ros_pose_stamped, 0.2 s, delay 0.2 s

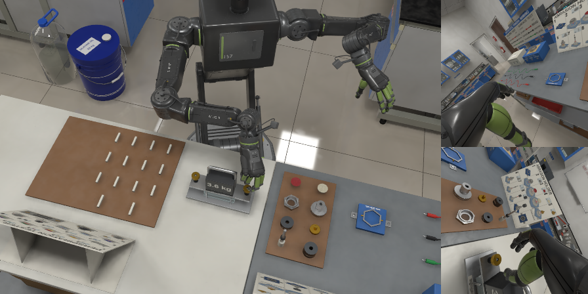R 597 -41 160, 7 -25 -97, 96 29 -1, 43, tips 14 18 124, 24 76 125, 7 76 126, -10 40 66, -22 39 59. L 400 421 269, 22 13 -97, -83 -49 -26, 96, tips 15 12 123, 21 -106 124, 4 -106 125, -13 -107 122, -28 -104 102. Base. Camera 1348 -259 1510, -55 9 -83, 13 99 2
right_pose: {position: {x: 0.5966, y: -0.0410, z: 0.1603}, orientation: {x: 0.591, y: 0.796, z: -0.081, w: 0.104}}
right_gripper: {position: 0.0429}
right_thumb: {thumb_x: 0.0144, thumb_y: 0.0180, thumb_z: 0.1244}
right_index: {index_x: 0.0240, index_y: 0.0759, index_z: 0.1251}
right_middle: {middle_x: 0.0066, middle_y: 0.0759, middle_z: 0.1256}
right_ring: {ring_x: -0.0098, ring_y: 0.0398, ring_z: 0.0658}
right_little: {little_x: -0.0217, little_y: 0.0387, little_z: 0.0592}
left_pose: {position: {x: 0.3998, y: 0.4213, z: 0.2694}, orientation: {x: -0.861, y: 0.491, z: -0.064, w: 0.112}}
left_gripper: {position: 0.0960}
left_thumb: {thumb_x: 0.0150, thumb_y: 0.0120, thumb_z: 0.1231}
left_index: {index_x: 0.0211, index_y: -0.1057, index_z: 0.1242}
left_middle: {middle_x: 0.0040, middle_y: -0.1062, middle_z: 0.1253}
left_ring: {ring_x: -0.0125, ring_y: -0.1069, ring_z: 0.1215}
left_little: {little_x: -0.0281, little_y: -0.1044, little_z: 0.1022}
base: {forward: 0.0000, left: 0.0000, turn_left: 0.000}

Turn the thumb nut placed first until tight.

right_pose: {position: {x: 0.5964, y: -0.0419, z: 0.1295}, orientation: {x: 0.567, y: 0.812, z: -0.081, w: 0.111}}
right_thumb: {thumb_x: 0.0146, thumb_y: 0.0180, thumb_z: 0.1245}
right_index: {index_x: 0.0242, index_y: 0.0759, index_z: 0.1250}
right_middle: {middle_x: 0.0064, middle_y: 0.0761, middle_z: 0.1251}
right_little: {little_x: -0.0213, little_y: 0.0393, little_z: 0.0590}
left_pose: {position: {x: 0.3997, y: 0.4210, z: 0.2697}, orientation: {x: -0.861, y: 0.491, z: -0.064, w: 0.113}}
base: {forward: 0.0000, left: 0.0001, turn_left: 0.000}
